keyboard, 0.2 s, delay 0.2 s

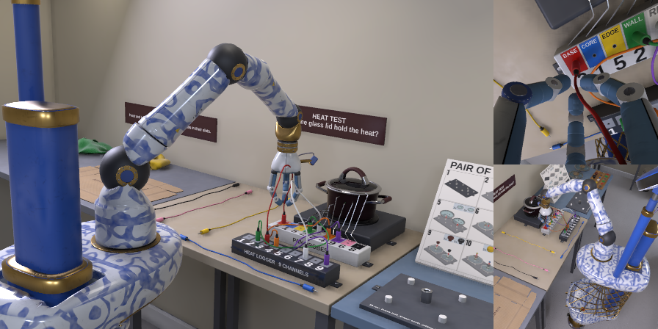R 129 479 1491, 0 100 0, -12 0 -99, 14, tips 0 -15 146, 12 7 146, -13 8 146. Base. Camera 590, 1 24 97, 100 -4 0

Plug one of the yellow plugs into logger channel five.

> a14 r38 w1 q16 x1
